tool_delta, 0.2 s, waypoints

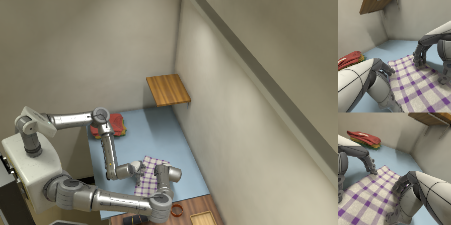R 68 1608 1157, -25 97 4, 4 -3 100, 65, tips 12 10 134, 25 92 135, 7 92 135, -11 92 131. L -45 1608 1164, 28 96 4, -10 7 -99, 104, tips 9 9 133, 25 -111 135, 7 -111 135, -12 -112 132. Base. Camera 2435, 5 68 73, 100 -7 0

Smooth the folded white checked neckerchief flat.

R499497500499502506504t500498500i500503500m500502500r500503500 L503499501498501499499t500500500i500499500m500499500r500499500 B500500500
